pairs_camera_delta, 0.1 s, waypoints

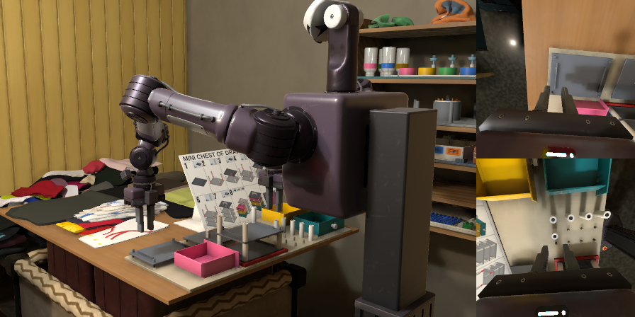R 122 165 1689, -1 99 16, 69 12 -71, 29. L -269 199 1444, 0 99 16, 72 -11 68, 22. Base. Camera 554, 0 -99 -17

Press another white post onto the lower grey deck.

R: position x=+9 y=+21 z=+14 rotation rx=+0.1 ry=+0.2 rz=-0.1 | L: position x=+0 y=+0 z=+0 rotation rx=+0.0 ry=-0.1 rz=+0.1 | base forward=+1 left=+0 turn_left=+0.0
